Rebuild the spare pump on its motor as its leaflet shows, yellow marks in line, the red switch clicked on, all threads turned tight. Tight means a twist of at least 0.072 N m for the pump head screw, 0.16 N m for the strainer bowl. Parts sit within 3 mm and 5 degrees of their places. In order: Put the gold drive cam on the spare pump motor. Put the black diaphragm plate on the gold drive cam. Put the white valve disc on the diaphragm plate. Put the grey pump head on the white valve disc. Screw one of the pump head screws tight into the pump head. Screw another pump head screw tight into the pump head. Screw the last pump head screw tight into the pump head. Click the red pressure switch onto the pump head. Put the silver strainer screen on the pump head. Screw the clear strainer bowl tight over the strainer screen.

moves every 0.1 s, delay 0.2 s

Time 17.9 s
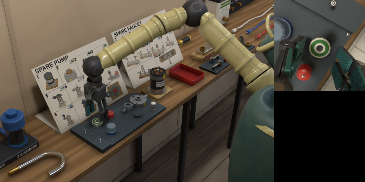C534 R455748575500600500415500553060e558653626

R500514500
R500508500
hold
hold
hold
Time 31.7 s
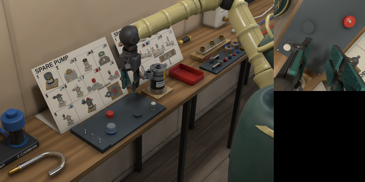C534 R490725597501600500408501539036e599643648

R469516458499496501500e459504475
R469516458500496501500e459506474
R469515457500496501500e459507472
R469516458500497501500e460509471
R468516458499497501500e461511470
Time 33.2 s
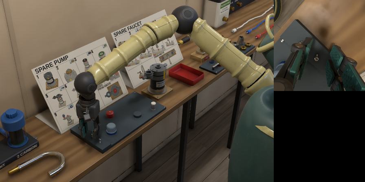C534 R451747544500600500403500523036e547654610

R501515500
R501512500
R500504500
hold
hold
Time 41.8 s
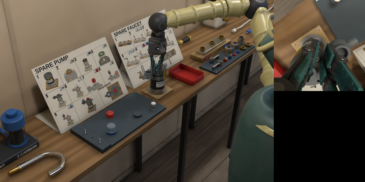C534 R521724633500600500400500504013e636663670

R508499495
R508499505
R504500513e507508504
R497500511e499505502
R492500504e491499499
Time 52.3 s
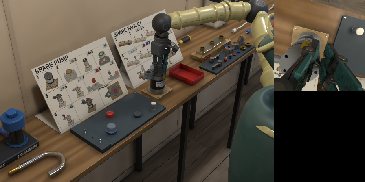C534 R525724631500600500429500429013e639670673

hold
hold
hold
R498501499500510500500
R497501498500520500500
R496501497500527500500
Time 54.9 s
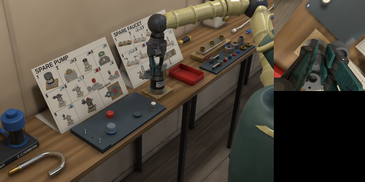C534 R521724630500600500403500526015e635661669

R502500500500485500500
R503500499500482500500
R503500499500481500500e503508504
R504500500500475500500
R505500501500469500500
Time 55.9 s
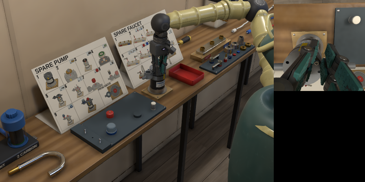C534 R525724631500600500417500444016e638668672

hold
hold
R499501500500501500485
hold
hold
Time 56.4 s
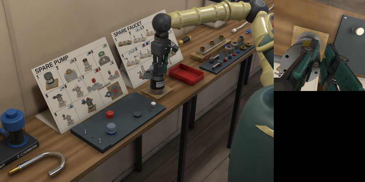C534 R525724631500600500429500429015e639670673

hold
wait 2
R498501499500509500500
R497501498500519500500
R496501497500527500500
R495501497500531500500e496493496
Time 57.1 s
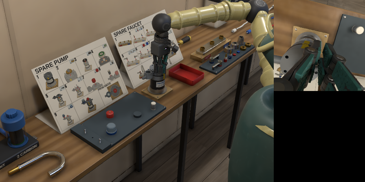C534 R525724631500600500425500433007e638669673

R495501498500532500500e495493496
R494501498500533500500e495492496
R494501499500533500500e496491496
R494501500500532500500e497491496
R495501500500527500500e497493496
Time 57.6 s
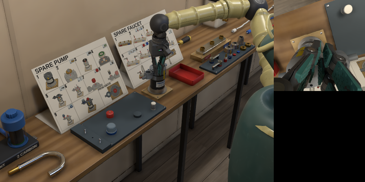C534 R523724630500600500401500483007e636665671

R496501500500520500500
R498501500500511501500
hold
hold
R500501500500500500510
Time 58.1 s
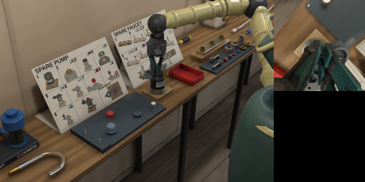C534 R521724630500600500403500526007e635661669

R500501500500500500508
hold
R499501500
hold
hold
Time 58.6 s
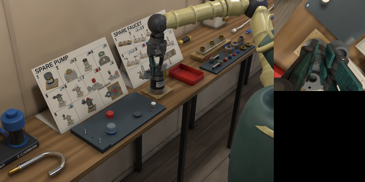C534 R521724630500600500404500527015e635661669

hold
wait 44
R500500499
hold
hold
hold
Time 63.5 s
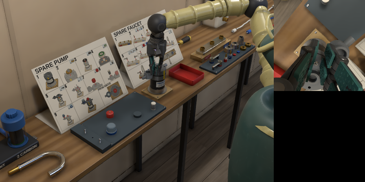C534 R521724630500600500404500527015e635661669

hold
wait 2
R501500499500492500500
R502500498500484500500
R503500499500482500500
R503500500500481500500
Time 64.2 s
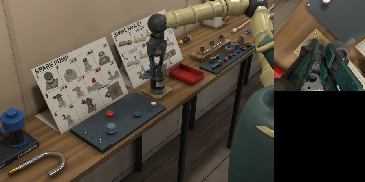C534 R521724630500600500402500522016e635661669

R504500500500476500500e503509505
R505500500500470500500e503512506
R505500501500463500500e504512506
R506500502500459500500e505512506
R505501502500464500500e504511505
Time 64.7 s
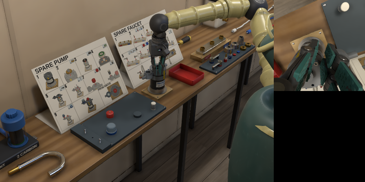C534 R523724630500600500402500478016e637665671

R503501502500473500500e501508503
R501501501500486500500
R500501501500496500500
hold
hold
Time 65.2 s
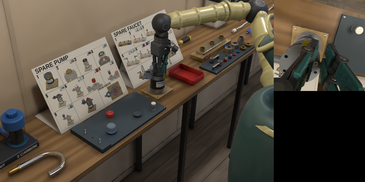C534 R525724631500600500429500430016e638670673

R500501500500500500485
hold
hold
R499501499500501500500
hold
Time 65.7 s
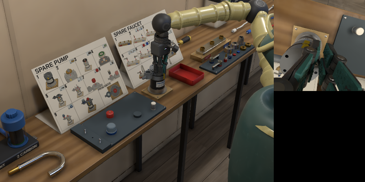C534 R525724631500600500429500429008e639670673

hold
R498501498500509500500
R496501497500519500500
R495501497500527500500
R494501497500532500500e496493497
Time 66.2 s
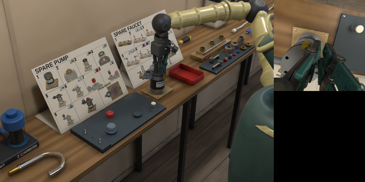C534 R525724631500600500423500436007e638670673

R494501498500533500500e495493497
R494501498500533500500e496492496
R494501499500533501500
R494501499500533501500
R495501500500528501500
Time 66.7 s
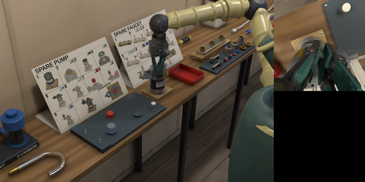C534 R522724630501600500401501489007e636665671

R496501500500521500500
R497501500500512500500
hold
hold
R499501500500500501510
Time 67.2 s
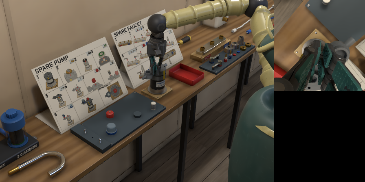C534 R521724630501600500403500525007e635661669

R499501500500500501509
R500501499
R500501500500501500497
hold
hold
R499501499500500500496
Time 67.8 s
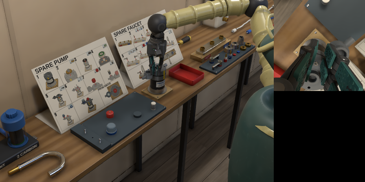C534 R521724630500600500403500526016e635661669

hold
R499501500500500500503
R499500500
hold
hold
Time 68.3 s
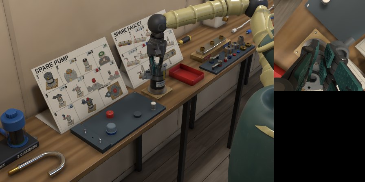C534 R521724630500600501403500526015e635660668

R505500497500488500496e504508505
R509500495500478500500
R508500503500483500500
R504500511
R497500510
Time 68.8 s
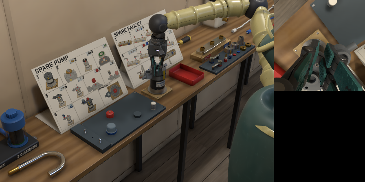C534 R522724629500600500401500514013e636663670

R491500504
R491500493
R495500486
R502500488500500501500
R507500495
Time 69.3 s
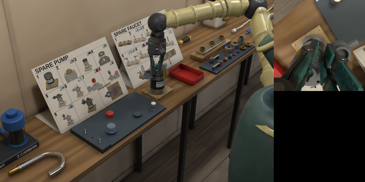C534 R521724632501600500400501504014e635663670

R508500505e510508504
R504500513
R497501511
R491501504
R491501494
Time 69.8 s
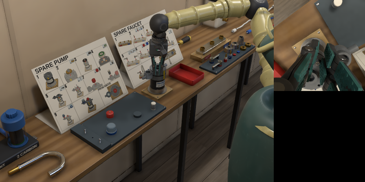C534 R522724631500600500400500503013e637664670

R495500487500498500500
R501500490500488501500
R506500497500476501500e507510506
R507499501500463500500e507515508
R507500503500455500500e506515507
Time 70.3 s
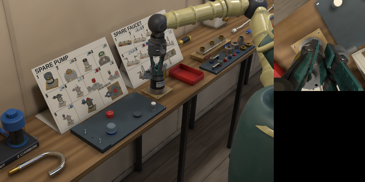C534 R521724630501600500400501501014e635663670

R506501503500458500500e507513506
R505501502500468500500e505510505
R503501501500483500500
R500501501500495500500
hold
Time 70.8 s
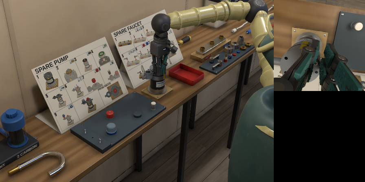C534 R525724631500600500426500433012e638670673

R499501500500500500500
R500501500
R500501500500500500488
hold
hold
hold
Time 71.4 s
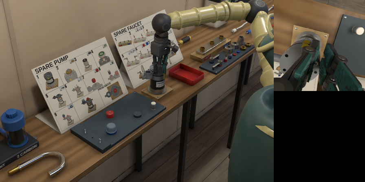C534 R525724631500600500429500429012e638670673

hold
hold
R498501498500510500500
R497501497500520500500
R495501497500527500500
R495501497499531500500
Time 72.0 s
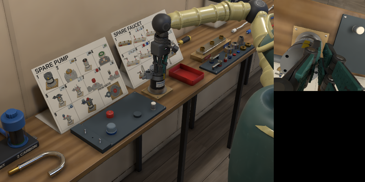C534 R525724631500600500426500433007e638670673

R494501497499533500500e496493497
R494501497500534500500e495493497
R494501498500534500500e496492496
R494501498500533501500e497491495
R495501499500528501500e497493496
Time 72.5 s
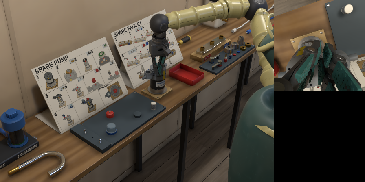C534 R523724630501600500401501483008e636665671

R496501499499521500500
R497501500499512500500
hold
hold
R499501499500501501510
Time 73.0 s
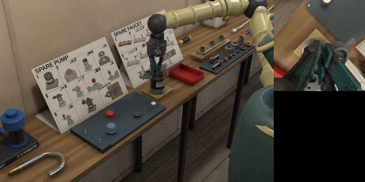C534 R521724630501600500403501525008e635662669

R499501499500500501509
R499501499500500500500
R499501500
hold
R500500500
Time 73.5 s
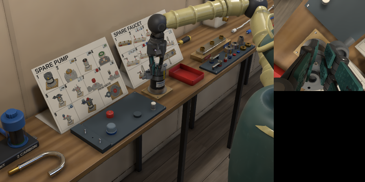C534 R520724630500600500403500526016e635661669

hold
hold
R495488496500503500510
R489478490500506500500
R476482478500512501500
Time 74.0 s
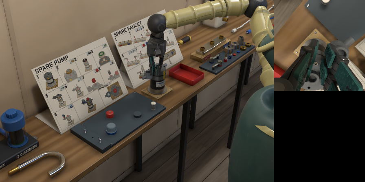C534 R520724630500600500403500526016e635661669

R466495468500517500500e461480483
R460504464500520500500e454481480
R460508464500520500500e454481477
R461509464500520501500e455483476
R461512465500520501500e455487476
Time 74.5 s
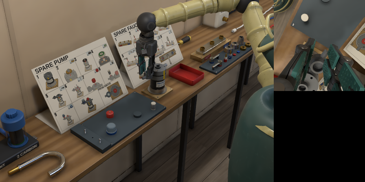C534 R509719620501600500411500545026e619651661

R462515466500520501500e456490475
R462516466500520501500e457492473
R462515466499519501500e457494472
R462515466500519501500e457495470
R463516466500520501500e458497469
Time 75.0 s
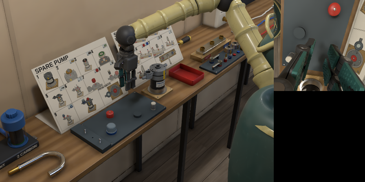C534 R488725601501600500434500575026e594644647

R462517465500520501500e458500467
R462516466500519501500e459502466
R462516466500519501500e461503465
R462515466500520501500e462505464
R462516466499520501500
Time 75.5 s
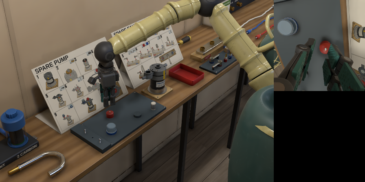C534 R465735581501600500468500595026e570644629

R462516466500519501500
R464515468500518501500
R470514473500516501500e473512470
R478511481500512501500e481511480
R489507491500506501500
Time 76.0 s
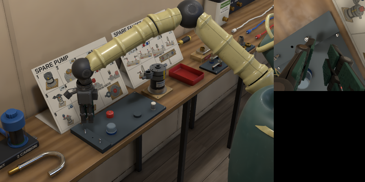C534 R445743562501600500504500600026e550648608

hold
hold
hold
hold
hold
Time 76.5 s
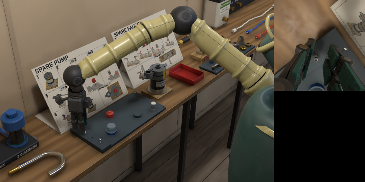C534 R439747557500600500515500599026e545651602

hold
R500499501
hold
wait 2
R501508499
R501515498
